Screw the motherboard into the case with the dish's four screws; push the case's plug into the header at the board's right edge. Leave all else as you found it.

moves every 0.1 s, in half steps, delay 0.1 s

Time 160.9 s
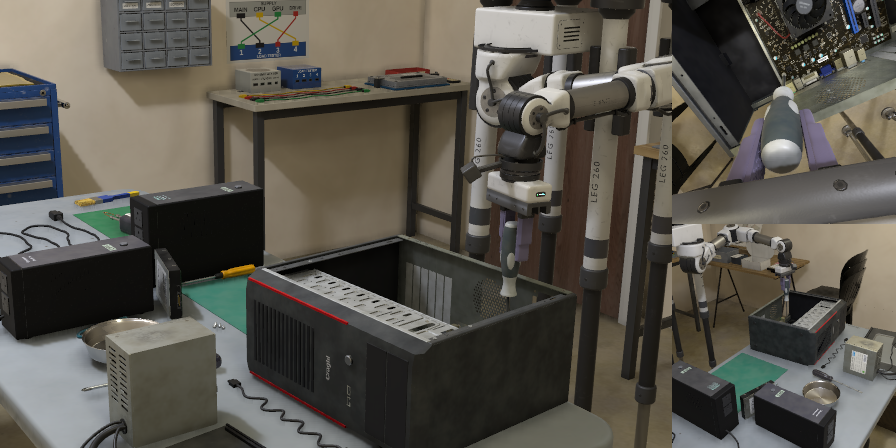C516 R572624635500600499440501580031e648555685

R497500502501372502500
R494498501500374500500
R496498500500374500500
R493498500500374500500
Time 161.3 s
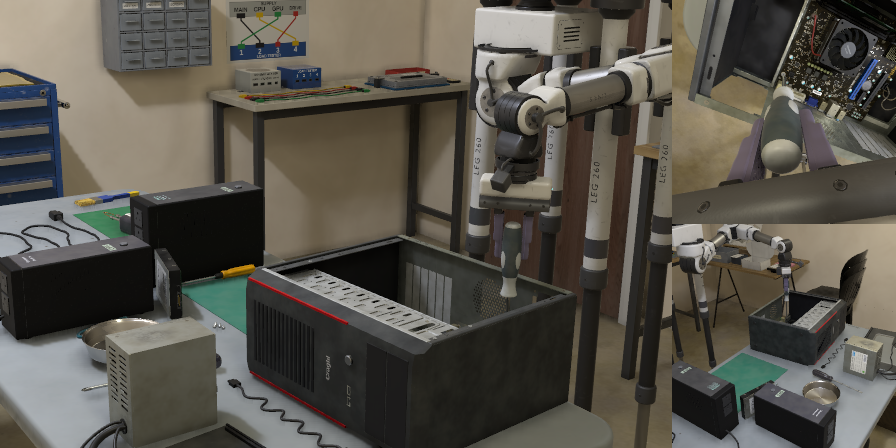C516 R571624635501600500400501505031e646550685

R495500499500374500500e487478498
R495498499500374500500e495498496
R498498497501372502500e500510496
R498500497501372502500
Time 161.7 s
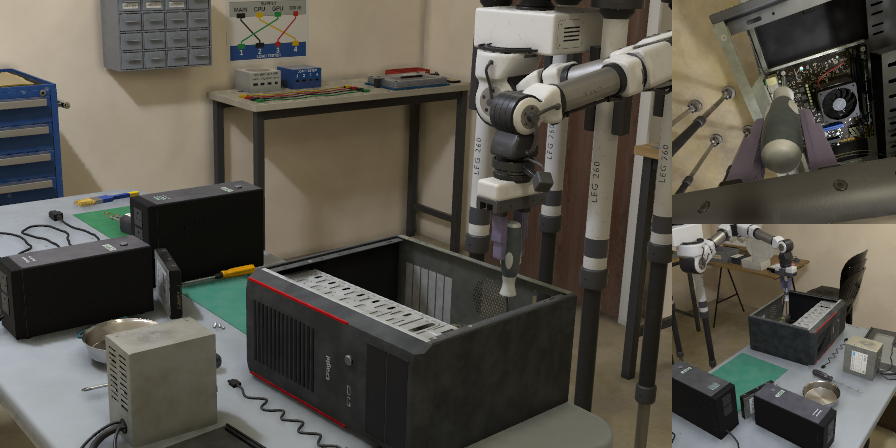C516 R570624635501600500431501427031e644549685

R498500497500374500500
R498498497500382500500e486476499
R498498497500422500500
R499498498500466500500
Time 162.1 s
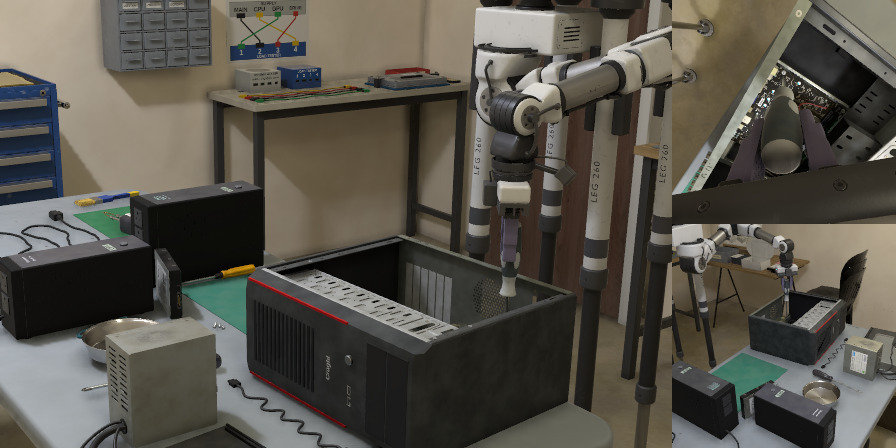C516 R570624634501600501508501400031e643545685

R500500500
hold
hold
R504504500
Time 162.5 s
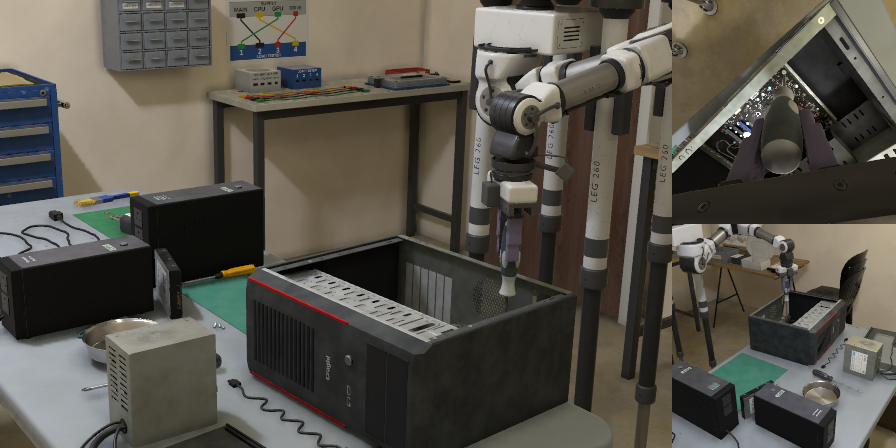C516 R570624634501600501514500401031e642545685

R506508499
R504510500
R502510499
R500510500
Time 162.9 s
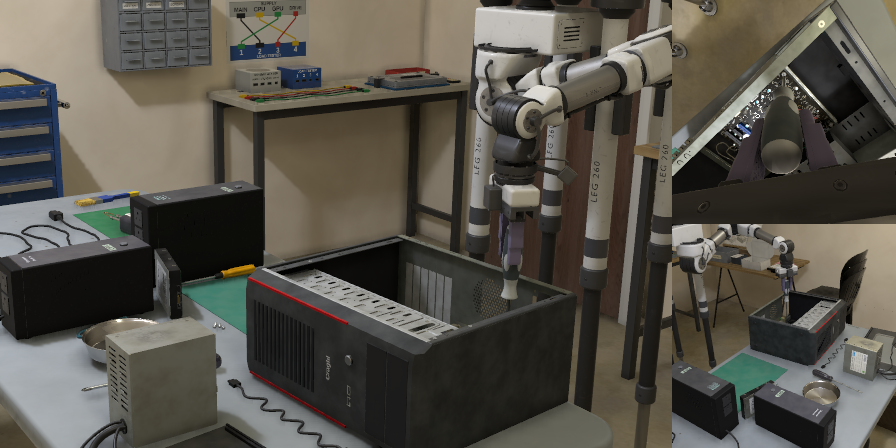C516 R571626634501600501514501401031e643545685

R500510500500506500500
R499508503500548500500
R500508504500592500500
R501508506500620500500
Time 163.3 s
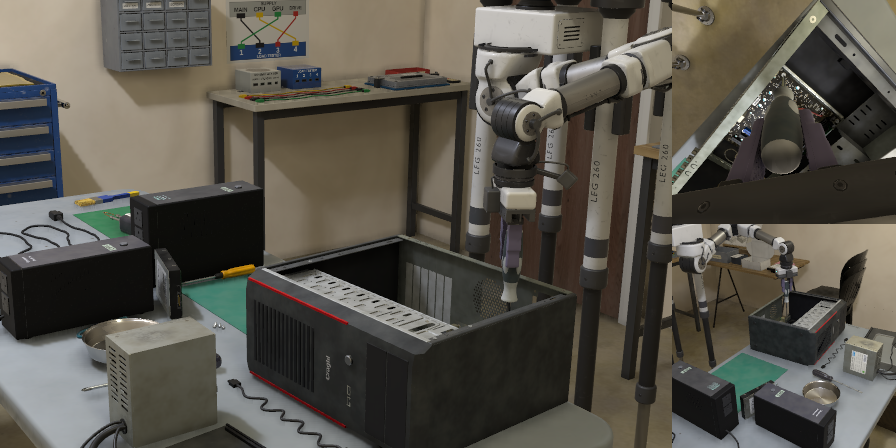C516 R571627634501600500484500401031e643547685

R503508505502626499500
R505508504502628499500
R505508504502628499500
R507508505499628498500
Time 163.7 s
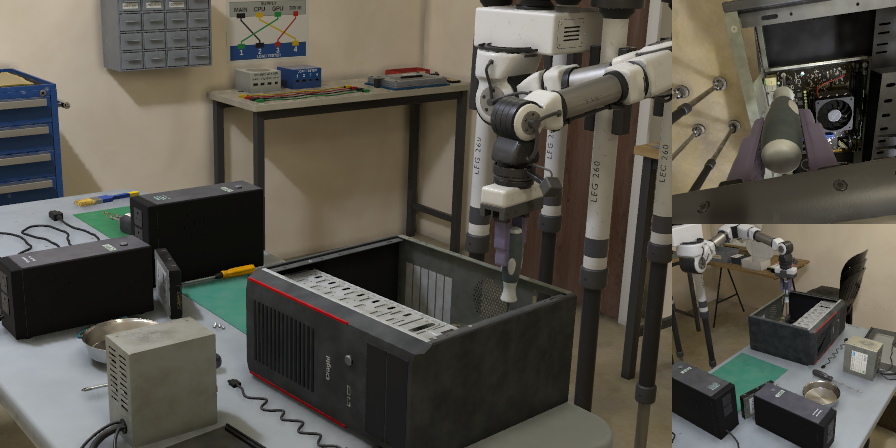C516 R571627635501600500421500439031e645551684

R506508503499628498500
R507508500499628498500
R507508500501628497500
R508508498499628498500
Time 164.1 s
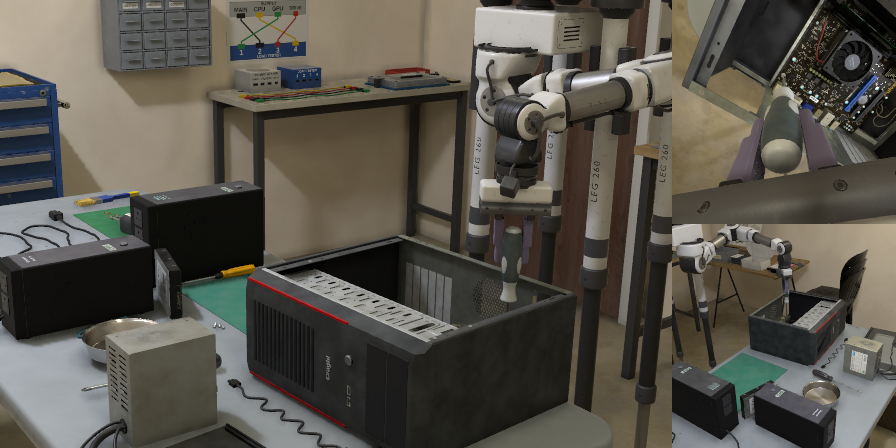C516 R572627636500600499402500521031e648555685

R508508498499628498500
R507508496499628498500
R504508495499628498500
R503508494499628498500
